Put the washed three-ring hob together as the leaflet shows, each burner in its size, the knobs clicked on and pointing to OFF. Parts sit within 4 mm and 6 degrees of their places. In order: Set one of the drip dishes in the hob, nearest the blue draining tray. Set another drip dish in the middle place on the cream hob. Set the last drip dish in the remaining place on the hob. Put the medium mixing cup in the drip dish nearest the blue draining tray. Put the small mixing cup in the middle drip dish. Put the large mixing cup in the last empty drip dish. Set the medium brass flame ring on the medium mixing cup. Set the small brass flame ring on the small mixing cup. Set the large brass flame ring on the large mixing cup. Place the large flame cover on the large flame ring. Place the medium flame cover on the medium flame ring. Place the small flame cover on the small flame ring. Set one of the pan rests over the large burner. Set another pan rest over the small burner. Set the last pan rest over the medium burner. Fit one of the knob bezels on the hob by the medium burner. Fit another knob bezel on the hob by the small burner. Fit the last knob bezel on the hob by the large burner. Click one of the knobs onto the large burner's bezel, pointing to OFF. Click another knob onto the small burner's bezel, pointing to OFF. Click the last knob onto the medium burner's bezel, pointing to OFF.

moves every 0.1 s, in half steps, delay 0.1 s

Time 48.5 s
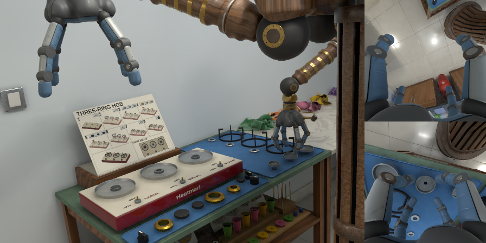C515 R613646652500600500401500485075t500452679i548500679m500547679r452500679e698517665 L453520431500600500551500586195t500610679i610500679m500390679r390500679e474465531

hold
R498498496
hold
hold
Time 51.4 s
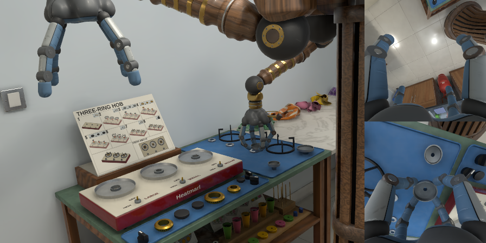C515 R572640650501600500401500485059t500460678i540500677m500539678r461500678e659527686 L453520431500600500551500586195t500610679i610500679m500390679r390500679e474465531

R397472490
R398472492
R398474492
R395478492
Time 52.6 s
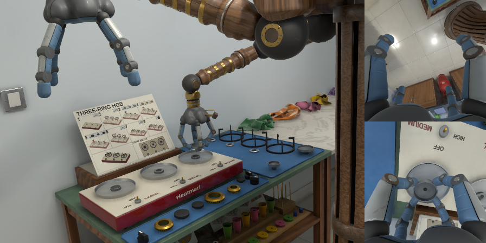C515 R504632646501600500401501485059t500460678i540500677m500539678r461500678e595533688 L453521431500600500551500586195t500610679i610500679m500390679r390500679e474464530

R498506499
hold
hold
hold
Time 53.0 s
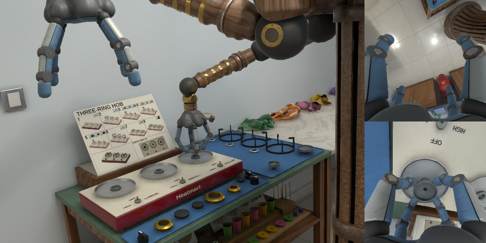C515 R502635646500600500401500485059t500460678i540500677m500539678r461500678e593535687 L453520431500600500551500586195t500610679i610500679m500390679r390500679e474464530

R503502500
R503506500
R503514500
R503520500
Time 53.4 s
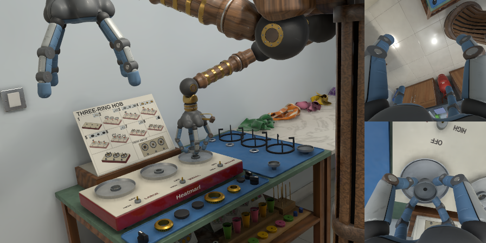C515 R502636646500600500401500485059t500460678i540500677m500539678r461500678e594535687 L453521431500600500551500586195t500610679i610500679m500390679r390500679e474464530

R503520500
R501516498
hold
hold
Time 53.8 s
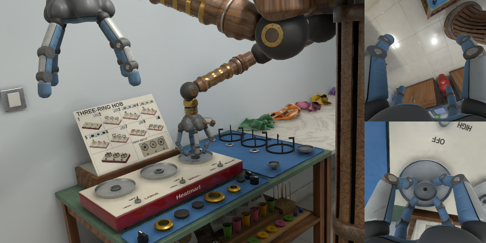C515 R502640646500600500401500485059t500460678i540500677m500539678r461500678e593538686 L453521431500600500551500586195t500610679i610500679m500390679r390500679e474464530

hold
hold
R503500500
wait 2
R501498498
Rt500507498i489501497m500488496r512500496
R501496498t500502499i496500499m500496499r504500499
R501494498t500499500i501500500m500501500r499500500
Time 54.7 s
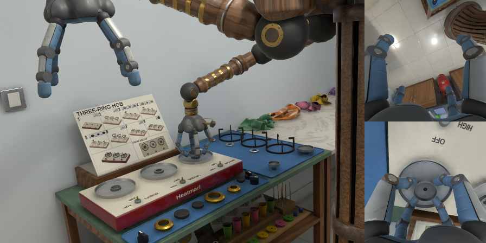C515 R502641646500600500401500485059t500460678i540500677m500539678r461500678e593539686 L453521431500600500551500586195t500610679i610500679m500390679r390500679e474464530

Rt500499500m500501500r499500500
Rt500498500i502500500m500502500r498500500
Rt500498500i502500500m500502500r498500500
Rt500496500i504500500m500504500r496500500
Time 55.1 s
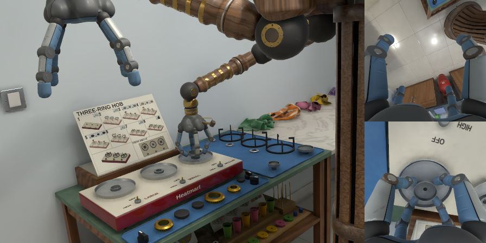C515 R502640646500600500401500485063t500458678i542500678m500541678r459500678e593538686 L453521431500600500551500586195t500610679i610500679m500390679r390500679e474464530

Ri503500500
Rt500497500i503500500m500504500r496500500
Rt500498500
Ri502500500r498500500
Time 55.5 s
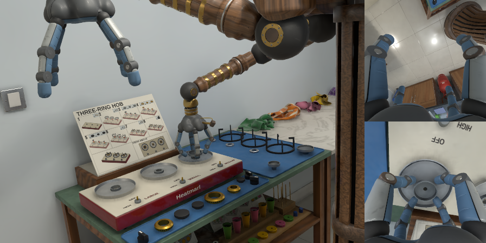C515 R502640646500600500401500485073t500454678i546500678m500546678r454500678e593538686 L453521431500600500551500586195t500610679i610500679m500390679r390500679e474464530

R503498500i502500501m500501501
hold
R503498500
hold
Rt500499501
hold
R507486498t500504501i495500500m500495500r504500501e496488502
R513462497t500505500
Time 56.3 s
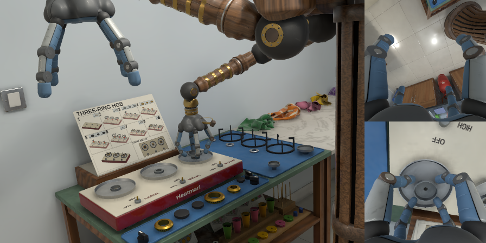C515 R502640646500600500401500485075t500452679i548500679m500547679r453500678e594538686 L453521431500600500551500586195t500610679i610500679m500390679r390500679e474464530

R531450494t500505500i495500500m500495500
R559456491t500504499i496500499m500496499r504500499
R584474486t500507498i492500497m500491497r508500497e563482518
R601492484t500501500i499500500m500499500r501500500e573488516
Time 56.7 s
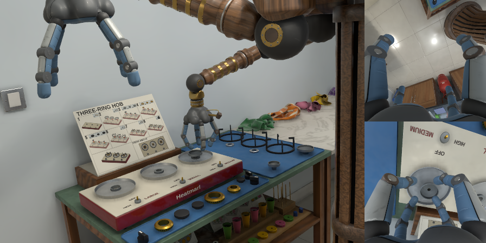C515 R511631644500600500401500485063t500458679i542500679m500541679r458500679e600533689 L453521431500600500551500586195t500610679i610500679m500390679r390500679e474464530

R609506483m500502501e579498511
R609514483t500497501e583506506
R609518483e584506502
R610522482m500501500e584504499
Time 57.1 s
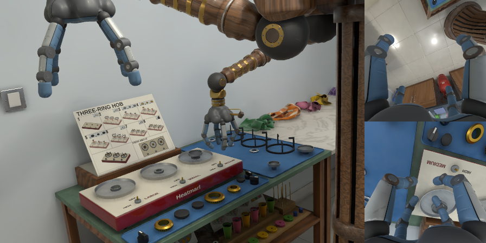C515 R535632641499600500401499485062t500459679i541500679m500541679r458500679e619531692 L453520431500600500551500586195t500610679i610500679m500390679r390500679e474464530

R609522481e583502496
R608522482e584500492
R608522482
R608524482
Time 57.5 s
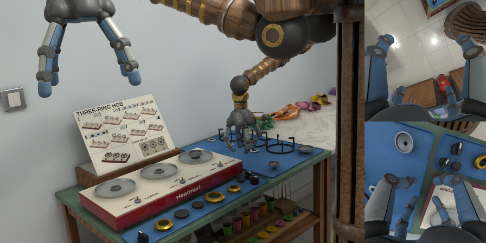C515 R558637637499600500401499485063t500459679i541500679m500542679r458500679e639532690 L453520431500600500551500586195t500610679i610500679m500390679r390500679e474464530

R608524482
R605522482
R591524484
R564526488
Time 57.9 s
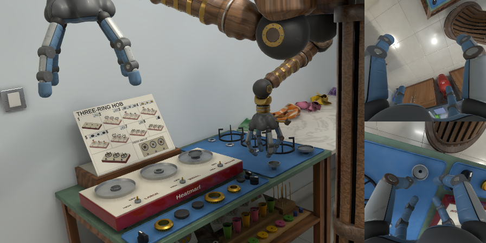C515 R582643634499600500401499485063t500459679i541500679m500542679r458500679e661531685 L453520431500600500551500586195t500610679i610500679m500390679r390500679e474464530

R538520492
R514508496
hold
R501500498
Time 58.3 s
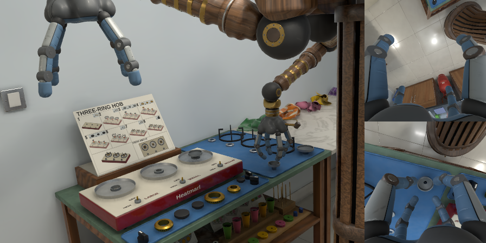C515 R588647633500600500401500485063t500459679i541500679m500542679r458500679e669532682 L453520431500600500551500586195t500610679i610500679m500390679r390500679e474465531

hold
hold
hold
R500498497
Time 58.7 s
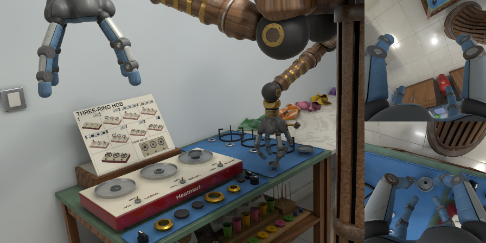C515 R589647633500600500401500485063t500459679i541500679m500542679r458500679e669532682 L453520431500600500551500586195t500610679i610500679m500390679r390500679e474465531

hold
hold
R501520498
R500540500t500503500i498500500m500497500r503500500
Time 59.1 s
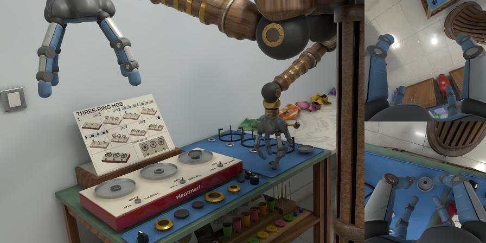C515 R588647633500600500401500485063t500459679i541500679m500542679r458500679e669532682 L453520431500600500551500586195t500610679i610500679m500390679r390500679e474465531

R498544499t500509500i492500500m500491500r509500500
R501538498t500502499i498500499m500497499r503500499
R501522498t500506498i491500497m500491497r509500497
R501506498t500499500i497500500m500496500r504500500
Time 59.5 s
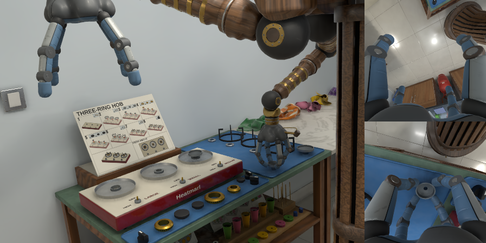C515 R588657633500600500401500485053t500464679i537500678m500536679r464500679e668538681 L453520431500600500551500586195t500610679i610500679m500390679r390500679e474465531

Rt500499501
Rt500501500i499500500m500498500r502500500
Rt500506497i492500496m500492495r509500495
Rt500511495i485500493m500485492r515500492
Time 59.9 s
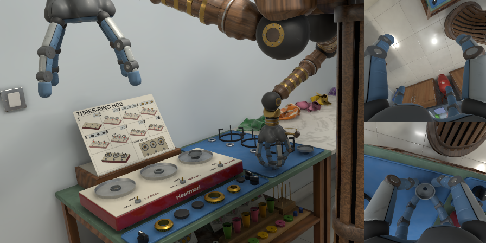C515 R588657633500600500401500485051t500464679i535500679m500534679r465500679e668539681 L453520431500600500551500586195t500610679i610500679m500390679r390500679e474465531

Ri485500493r515500492
Rr514500494
R500494497
R493476496
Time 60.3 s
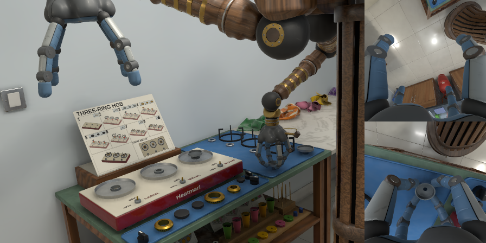C515 R588657633500600500401500485048t500465678i534500677m500533677r467500677e668539681 L453520431500600500551500586195t500610679i610500679m500390679r390500679e474465531

R481456495
R455442492
R432436488e426488530
R417438484
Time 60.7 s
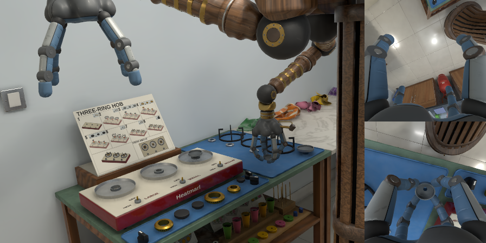C515 R581647632500600500401500485048t500465678i534500677m500533677r467500677e663536683 L454520431500600500551500586195t500610679i610500679m500390679r390500679e474465531

R410444483
R406452482
R404460481
R402468481
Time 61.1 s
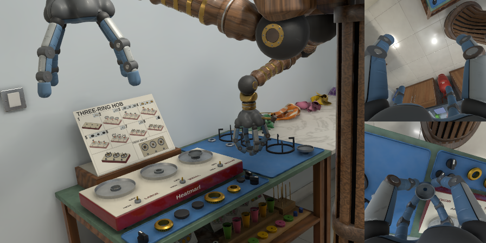C515 R561635628500600500401500485048t500465678i534500677m500533677r467500677e643536689 L453520431500600500551500586195t500610679i610500679m500390679r390500679e474465531

R400476480
R399480482
R397482483e394508493
R399486482e395504489
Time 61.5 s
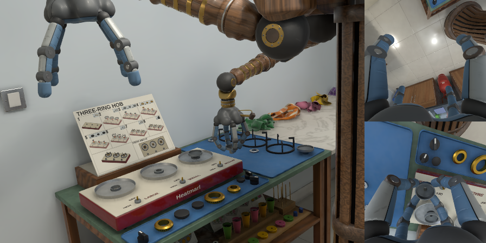C515 R539630625501600500401501485048t500465678i534500677m500533677r467500677e620539690 L453520431500600500551500586195t500610679i610500679m500390679r390500679e474465531

R399492482e397506483
R399496482t500510496i486501494m499487495e402510477
R397498483e406510472
R397500483e409506469
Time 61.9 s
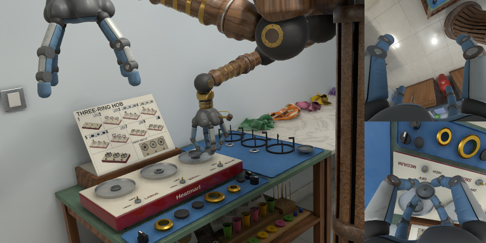C515 R515629621501600500401501485047t500466678i534500677m500533677r467500678e597540686 L453520431500600500551500586195t500610679i610500679m500390679r390500679e474465530

R399502482e410506465
R399502482e412506462
R397502483e415504459
R397502483e416500454
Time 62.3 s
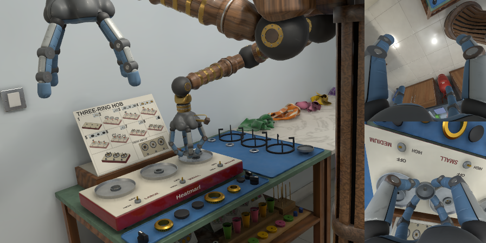C515 R492630617501600500401501485047t500466678i534500677m500533678r467500678e577541679 L453521431500600500551500586195t500610679i610500679m500390679r390500679e474465530

R399502484
R401504486
R409508485
R431518490
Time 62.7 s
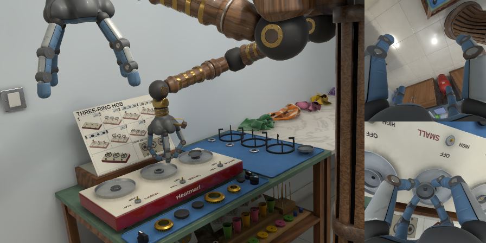C515 R470631613502600499401501485047t500466678i534500677m500533678r467500678e559542668 L453521430500600500551500586195t500610679i610500679m500390679r390500679e474464530

R460524495
R484516500m500487494r513501494
hold
hold
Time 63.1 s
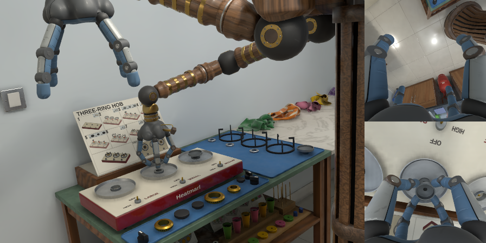C515 R461635612501600500401501485047t500466678i534500677m500533677r467500678e551544661 L453521430500600500551500586195t500610679i610500679m500390679r390500679e474464530

hold
R502500501
R502500501
hold
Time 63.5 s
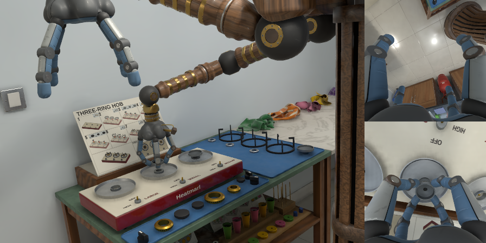C515 R461635612500600500401500485047t500466678i534500677m500533677r467500678e552544661 L453521430500600500551500586195t500610679i610500679m500390679r390500679e474464530

hold
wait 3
R503496503
hold
hold
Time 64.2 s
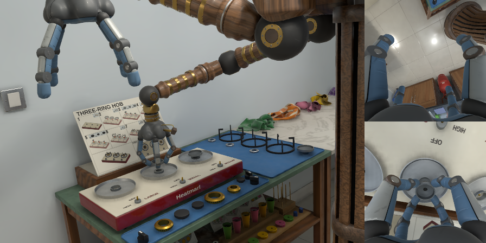C515 R461635612500600500401500485047t500466678i534500677m500533677r467500678e552544661 L453521430500600500551500586195t500610679i610500679m500390679r390500679e474464530

hold
R504502501e497498497
R506508499e495500496
R506514499
R504522501
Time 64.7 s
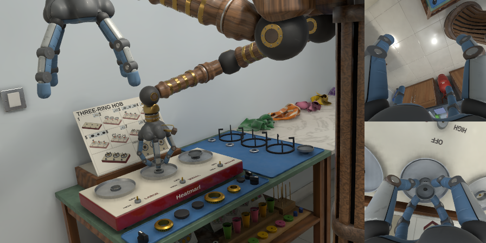C515 R462635612500600500401500485047t500466678i534500677m500533677r467500678e552543661 L453521430500600500551500586195t500610679i610500679m500390679r390500679e474464530

R503522500
R503518500
hold
hold
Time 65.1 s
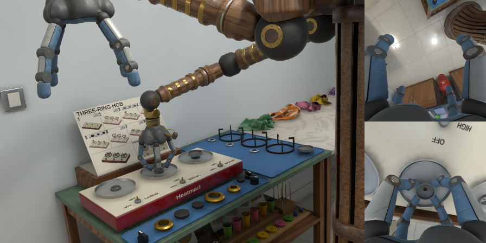C515 R462640612500600500401500485047t500466678i534500677m500533677r467500678e552546660 L453521430500600500551500586195t500610679i610500679m500390679r390500679e474464530

hold
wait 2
Rt500505498i492500497m500493498r507501498
R503494500t500501500i499500500m500499500r501500500
Rt500499500i501500500m500501500r499500500
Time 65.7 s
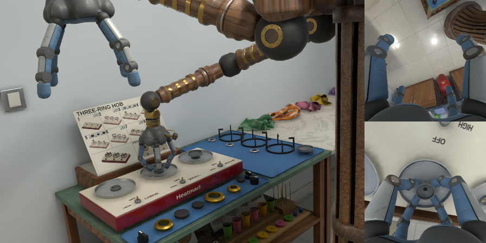C515 R462640612500600500401500485048t500466678i534500678m500534678r466500678e552546660 L453521430500600500551500586195t500610679i610500679m500390679r390500679e474464530

Rt500498500i502500500m500501500r499500500
Rt500498499i502500499m500502499r498500499
Rt500497500i503500500m500502500r497500500
Rm500503500
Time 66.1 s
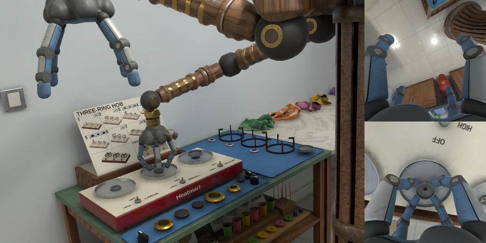C515 R462640612500600500401500485053t500463677i537500677m500536678r464500678e552546660 L453521430500600500551500586195t500610679i610500679m500390679r390500679e474464530

Rr497500500
R504494501t500497500i503500500m500504500r496500500
R510476503t500491501i509500501m500510501r490500501
R521456506t500485501i515500501m500515501r485500501
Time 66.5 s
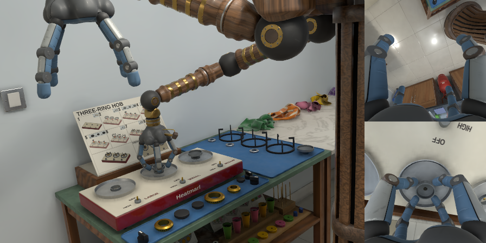C515 R462639612500600500401500485059t500460678i540500678m500539678r460500678e552546661 L453521430500600500551500586195t500610679i610500679m500390679r390500679e474464530

R546454517t500487501i514500501m500514501r487500501e529476534
R572464526e550480546
R593480532t500497500r496500500e571494553
R603492535e581498553
